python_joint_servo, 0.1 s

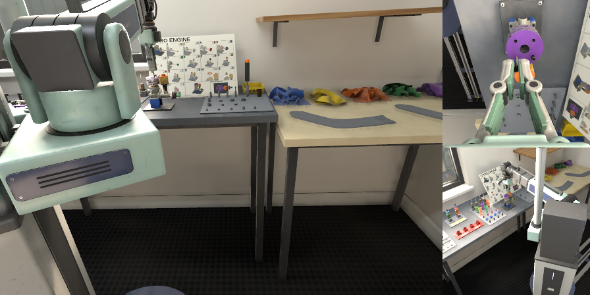R joints -65 102 58 58 0 -102 93, 290 511 1021, 0 0 -100, 48 88 0, 5. Torso joints 642. Base. Camera 68 -543 1161, 39 81 -44, 89 -45 -5
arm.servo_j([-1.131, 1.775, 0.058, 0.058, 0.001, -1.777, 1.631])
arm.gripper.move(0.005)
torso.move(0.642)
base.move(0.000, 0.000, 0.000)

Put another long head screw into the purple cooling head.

arm.servo_j([-1.131, 1.764, 0.058, 0.058, 0.001, -1.764, 1.631])
arm.gripper.move(0.000)
